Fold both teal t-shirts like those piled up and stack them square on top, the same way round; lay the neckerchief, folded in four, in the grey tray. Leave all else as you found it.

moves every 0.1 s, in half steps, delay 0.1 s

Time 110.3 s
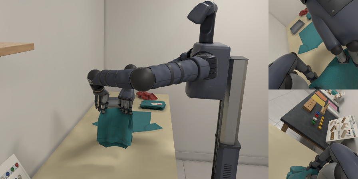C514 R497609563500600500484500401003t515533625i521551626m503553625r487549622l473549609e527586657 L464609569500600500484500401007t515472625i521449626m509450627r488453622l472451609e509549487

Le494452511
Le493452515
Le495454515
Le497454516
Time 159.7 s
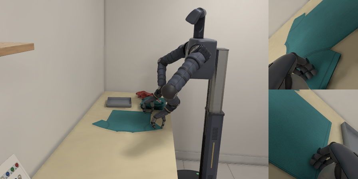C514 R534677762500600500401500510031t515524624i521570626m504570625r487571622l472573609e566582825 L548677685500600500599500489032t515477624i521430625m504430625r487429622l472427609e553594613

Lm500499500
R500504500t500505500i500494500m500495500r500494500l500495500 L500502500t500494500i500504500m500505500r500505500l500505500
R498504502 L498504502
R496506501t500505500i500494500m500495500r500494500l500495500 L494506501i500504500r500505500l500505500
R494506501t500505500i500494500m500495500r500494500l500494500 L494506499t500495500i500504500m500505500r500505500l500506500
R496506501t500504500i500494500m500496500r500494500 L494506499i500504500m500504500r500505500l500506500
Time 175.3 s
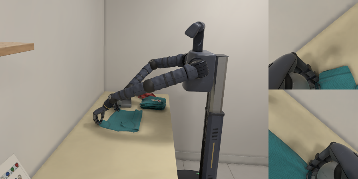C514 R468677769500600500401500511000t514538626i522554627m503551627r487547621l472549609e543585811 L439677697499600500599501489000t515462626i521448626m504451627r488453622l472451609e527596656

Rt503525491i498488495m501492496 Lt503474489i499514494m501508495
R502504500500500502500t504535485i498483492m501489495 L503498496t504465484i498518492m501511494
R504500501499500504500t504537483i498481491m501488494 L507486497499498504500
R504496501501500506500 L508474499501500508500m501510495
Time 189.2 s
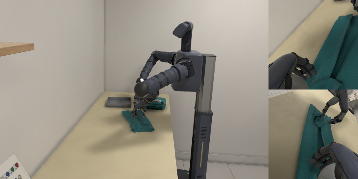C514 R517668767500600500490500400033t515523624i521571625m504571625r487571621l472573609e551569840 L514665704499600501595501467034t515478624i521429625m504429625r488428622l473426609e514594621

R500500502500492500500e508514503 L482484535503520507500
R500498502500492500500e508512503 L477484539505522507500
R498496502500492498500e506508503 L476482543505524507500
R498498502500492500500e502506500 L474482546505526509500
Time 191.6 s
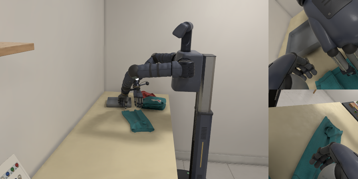C514 R516666769500600500524500403033t515523624i521571625m504571625r487571621l472573609e551574840 L485666762500600500524500403034t515478624i521429625m504429625r488428622l473426609e503576671

R500508500 L502506498
R500516498 L500514498e503518496
R500520498 L500520498e503530496
R500522498 L500524498e505530497
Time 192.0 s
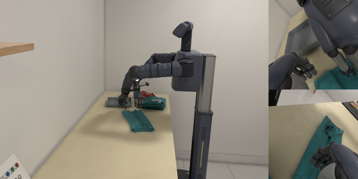C514 R516668769500600500524500403033t515523624i521571625m504571625r487571621l472573609e550575840 L485668762500600500524500403034t515478624i521429625m504429625r488428622l473426609e503578671

R502526498 L500524500e504530499
R500526498 L500524500e506530499
R500526498 L500526500e507532497
R498522498 L498522500e506530499
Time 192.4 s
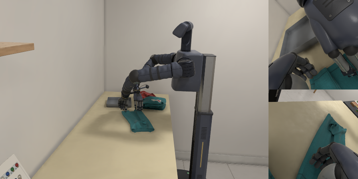C514 R516674769500600500524500403033t515523624i521571625m504571625r487571621l472573609e549577838 L485673762500600500524500403034t515478624i521429625m504429625r488428622l473426609e505585670

R502520498 L500520498e507526497
R500514498 L500514500e507522497
R500510500 L502510500500502500500
hold
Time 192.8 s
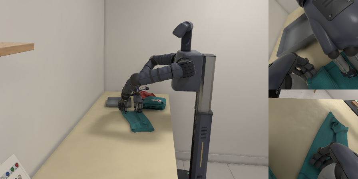C514 R516677768500600500524500403033t515522624i521571625m504570625r487571621l472573609e547580837 L485677762500600500524500403034t515478624i521429625m504429625r488428622l473426609e506590670

hold
Li501500500
Rt500504500i500497500m500497500r500496500l500495500 Lt500495500i501503500m500504500r500505500l500505500
R502506498t500505500i500496500m500496500r500495500 L501506496i500504500m500505500
R503508496l500495500 L501508494t500495500i500504500r500506500l500505500e503514492
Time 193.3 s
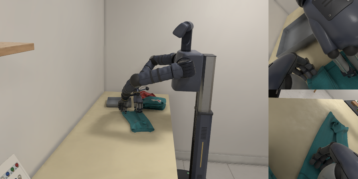C514 R516677768500600500524500403032t515523624i521570625m504570625r487571621l472572609e547580837 L485677762500600500523500403032t515477624i521430625m504430625r488429622l473427609e506591670

R503508494t500504500i500496500m500496500r500495500l500495500 L501508494t500495500i500504500m500505500r500506500l500505500e504518489
R503508494t500504500i500496500m500496500r500495500l500495500 L501508492t500495500i500504500m500504500r500505500l500505500e504518487
R501508494t500505500m500496501r500495500l501495500 L501508492t500495500i500504500m500504500r500506500l500504500
R501508494t500505500i500497501m500496501r500495500l501495500 L501508492t500495500i500504500m500504500r500506500l500504500
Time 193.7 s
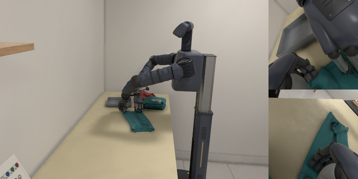C514 R516677767499600500524500403023t515526624i521565625m504564625r487564621l472565609e547580837 L485677760500600500523500403021t515472625i521435625m504436625r488437622l472434609e507593668

R503508494t500505500i500497501m500496501r500495500l500496500 L501508492t500495500i500505500m500504500r500506500l500504500
R503508494t500505500i500496500m500495500r500495500l500496500 L501508492t500495500i500505500m500504500r500506500l500504500
R503508494t501506500i500495500m500495500r500495500l500496500 L501508492t500495500i500505500m500504500r500506500l500504500
R503508494t501506500i500495500m500495500r500495500l500496500 L501508492t500495500i500505500m500504500r500506500l500504500
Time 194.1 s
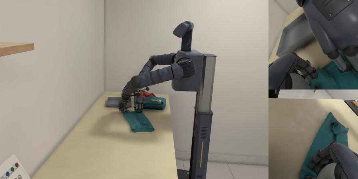C514 R516677766499600500524500403014t514530625i521559625m504559625r487558622l472559609e546580836 L486677759500600500523500403011t515466625i521439625m504440625r488444622l472439609e507594666

Rt501502499i500496500m500495500r500495500l500496500 Lt500494500i500506500m500505500r500506500l500504500
Rt501501499i500495500m500494500r500495500l500495500 Lt500494499i500507499m500505500r500505499l500504500
Ri500495500m500494500r500495500l500495500 Lt500496499i500508499m500506500l500504500
Ri500494499m500494499r500495500l500495500 Lt500497499i500508499m500506499l500505500
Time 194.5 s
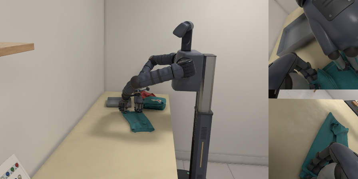C514 R517677765499600500524500403009t514530625i521555626m504554626r487552622l472554609e545580836 L486677759500600501523501403005t515464625i521443626m504444626r487452622l472444609e506593665

Ri500494498m500498499 Lt501490497i499506498m500503498r500499500
Rt502514497i499494498m501496498 Lt502477492i498511495m500505497r500500501l501504500
Rt503525492i499490496m501494497 Lt503466486i498516492m501508495
Rt504533487i498486493m501492496 Lt504464484i499516492m501509496r500501500
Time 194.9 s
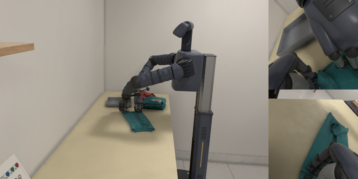C514 R517677765499600500524500403005t514530625i521549625m504550625r487547622l472549609e545580836 L486677759500600501523501403002t515464625i521448626m504446625r487452622l472449609e506593665

Ri499485493m500492496
Rt504531487 L499508496
R502504500500502498500t504532487m501491496 L499504496
R500490498i500484493 L499492492500500500500
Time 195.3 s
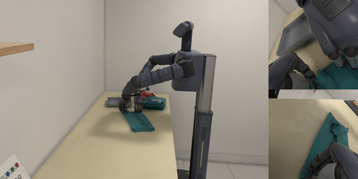C514 R517677765499600500524500403001t513533624i519549625m503550625r487547622l472549609e545580836 L486677758500600501523500403001t513461625i516445626m504445626r487453622l473451609e506593665

R501478492502502500500m502490496 L500478490502502500500
R502466488504502501500t505531487m500489495 L502466488504502501500
R504460487504500501500t505532486i500483492 L504460487504500501500
R507458485506500501500i499482492 L507458485506500501500
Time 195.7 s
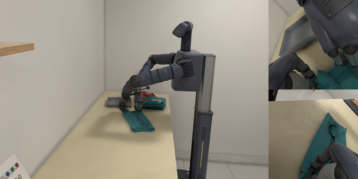C514 R517673764499600502522502403001t514534624i520549625m504550626r487547622l472549609e545577836 L486673757500600502522502403000t513460625i516445626m504445626r487453622l473451609e505591661

R505458481506500501500m503489495 L505456481506500501500e492472466
R506456477506500501500t505533486e494478497 L506456477506500501500e493470460
R507456473506500501500e494484497 L507456473506500501500e496474455
R508454467508502501500e485480493 L509454469508502501500e499478449
